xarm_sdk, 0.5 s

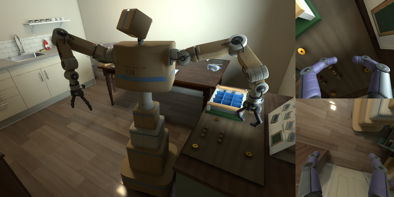R 295 -367 148, 0 0 -100, 0 100 0, 126, tips 0 -74 146, 0 74 147. L 182 672 105, 0 0 -100, 68 73 0, 35, tips 0 26 130, 0 -26 130. Base. Camera 1030 368 713, -82 -28 -49, -29 96 -6
right.set_servo_cartesian([295.3, -367.4, 148.0, 180.0, -0.1, 180.0])
right.set_gripper_position(850)
right.move_thumb(0.0, -74.4, 146.1)
right.move_index(0.0, 73.6, 146.7)
left.set_servo_cartesian([182.0, 671.9, 105.4, -179.9, 0.0, 136.8])
left.set_gripper_position(235)
left.move_thumb(0.0, 25.8, 129.7)
left.move_index(0.0, -25.6, 130.5)
base.move(0.0, 0.0, 0.0)

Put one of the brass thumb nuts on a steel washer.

right.set_servo_cartesian([295.6, -367.1, 148.1, 180.0, -0.2, 180.0])
left.set_servo_cartesian([182.6, 672.4, 105.1, -179.9, 0.0, 136.8])
left.move_thumb(0.0, 26.4, 129.8)
left.move_index(0.0, -25.2, 130.4)
base.move(92.5, 31.4, 0.0)
